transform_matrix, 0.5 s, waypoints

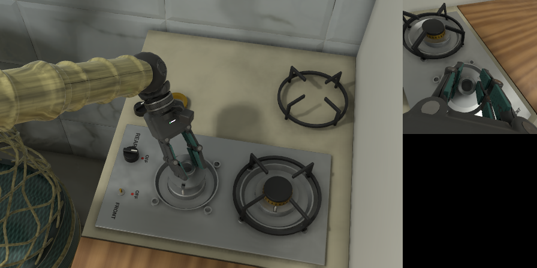R 741 -24 92, 49 -42 -77, -66 -76 0, 38. Camera 923 -630 1156, -13 54 -83, 97 24 0
matrix: 0.578 -0.655 0.487 0.741 -0.505 -0.755 -0.418 -0.024 0.641 -0.004 -0.767 0.092; gripper: 0.038

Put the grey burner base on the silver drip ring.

matrix: 0.574 -0.662 0.483 0.741 -0.510 -0.750 -0.422 -0.027 0.641 -0.004 -0.767 0.089; gripper: 0.028
